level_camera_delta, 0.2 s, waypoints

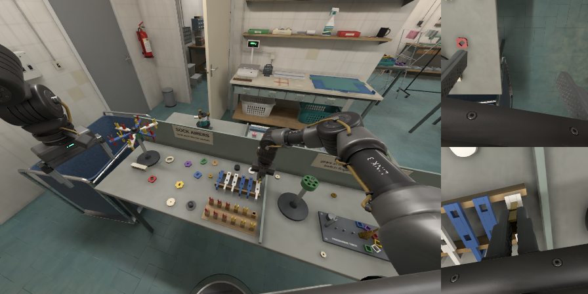R 217 683 474, 1 100 0, 96 0 -29, 8. L -391 353 279, 0 100 0, -51 0 -86, 110. Base. Camera 1622, 0 69 73, 100 0 0

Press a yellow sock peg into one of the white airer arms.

R500506500500500500492 L500500500500501500500 B500500499
